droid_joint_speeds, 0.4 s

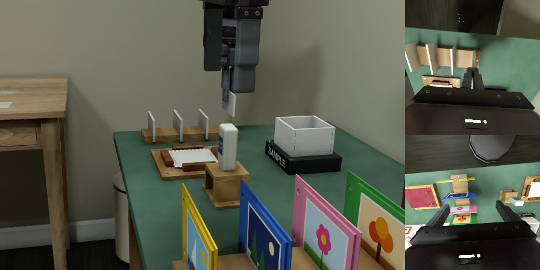R joints -36 130 42 121 -71 26 151, 418 -253 256, 0 0 -100, 0 100 0, 110. L joints 99 31 -122 68 -67 17 37, 589 263 98, -1 0 -100, 100 -1 -1, 4. Torso joints 751. Base. Camera 253 -773 355, 24 92 -31, 97 -25 3

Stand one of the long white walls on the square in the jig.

[0.00, 0.00, 0.00, 0.00, 0.00, 0.00, 0.00, 0.00, 0.03, -0.01, 0.13, 0.56, -0.02, -0.22, 0.52, 1.00, -0.002, 0.000, 0.000, 0.000]
